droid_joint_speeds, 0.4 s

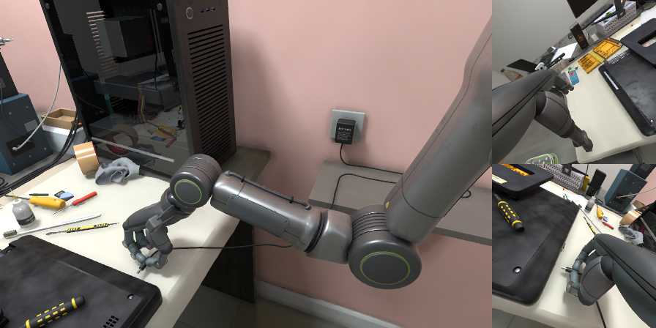R joints 13 -2 98 1 -72 16, 635 -180 11, 3 21 -98, 99 -14 0, 0, tips 21 44 128, 22 66 130, 8 53 75, -12 51 67, -26 49 61. L joints 29 48 97 44 -86 13, 689 496 266, 0 0 -100, -100 0 0, 114, tips 18 13 147, 25 -124 148, 5 -124 149, -15 -125 145, -33 -123 122. Torso joints 856. Camera 277 158 522, 30 -80 -52, -94 -33 -3

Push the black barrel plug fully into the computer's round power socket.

[0.00, -0.06, -0.04, -0.10, 0.04, 0.05, 1.00, 0.000, 0.000, 0.000, 0.000, 0.000, 0.000, 0.000, 0.000, 0.000, 0.000, 0.000, 0.000, 0.000, 0.000, 0.000, 0.00, 0.00, 0.00, 0.00, 0.00, 0.00, 0.00, 0.000, 0.000, 0.000, 0.000, 0.000, 0.000, 0.000, 0.000, 0.000, 0.000, 0.000, 0.000, 0.000, 0.000, 0.000, 0.000]
